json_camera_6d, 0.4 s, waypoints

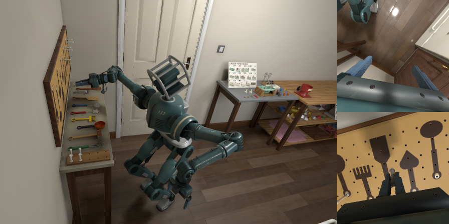R -556 -174 1245, -94 24 -23, 33 56 -76, 11. L 44 431 1021, -16 83 54, 64 50 -58, 110. Base. Camera 961, 15 -83 -54
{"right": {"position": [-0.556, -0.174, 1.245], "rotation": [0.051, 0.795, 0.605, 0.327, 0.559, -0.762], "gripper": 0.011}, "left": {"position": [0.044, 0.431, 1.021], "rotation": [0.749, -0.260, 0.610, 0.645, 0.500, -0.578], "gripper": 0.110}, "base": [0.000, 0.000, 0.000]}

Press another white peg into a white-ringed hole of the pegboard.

{"right": {"position": [-0.579, -0.328, 1.278], "rotation": [-0.337, 0.823, 0.457, 0.318, 0.556, -0.768], "gripper": 0.000}, "left": {"position": [0.044, 0.432, 1.021], "rotation": [0.749, -0.260, 0.610, 0.645, 0.500, -0.578], "gripper": 0.110}, "base": [0.000, 0.000, 0.000]}
